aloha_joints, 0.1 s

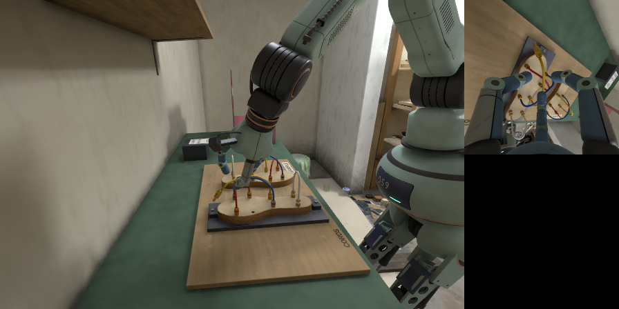R joints -24 34 91 -41 49 140, 565 131 159, 30 -36 -88, -4 -93 36, 37, tips 0 -27 146, 23 13 146, -23 14 146. Torso joints 290. Base. Camera 593 605 393, -4 -93 -36, -100 6 -5
[-0.416, 0.589, 1.581, -0.711, 0.850, 2.439, 0.26, 0.000, -0.027, 0.146, 0.023, 0.013, 0.146, -0.023, 0.014, 0.146, 0.290, 0.000, 0.000, 0.000]

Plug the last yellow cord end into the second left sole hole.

[-0.416, 0.584, 1.575, -0.704, 0.860, 2.430, 0.26, 0.000, -0.027, 0.146, 0.023, 0.013, 0.146, -0.023, 0.014, 0.146, 0.289, 0.000, 0.000, 0.000]
